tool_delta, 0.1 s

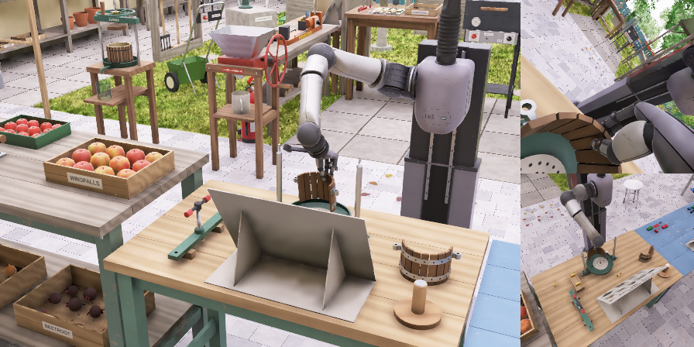R 196 794 1764, 10 99 -4, 60 -3 80, 3, tips 15 29 104, 20 45 105, 5 43 105, -9 36 47. Base. Camera 938, -1 40 92, 100 2 0

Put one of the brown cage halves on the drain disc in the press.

R502503500504503483497t502535480i496483492m498485491r500500500 B500500500
